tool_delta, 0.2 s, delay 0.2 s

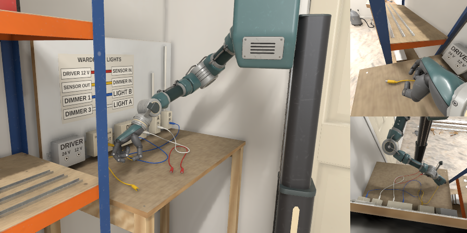R -149 371 945, 18 89 -42, -93 2 -36, 11, tips 17 28 106, 17 66 108, 7 44 74, -10 40 66, -21 39 59. Base. Camera 442, 0 21 98, 100 -2 0

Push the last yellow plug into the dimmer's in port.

R506504530510501477499t500500500i500500500m500500500r500501500l500500500 B500500500
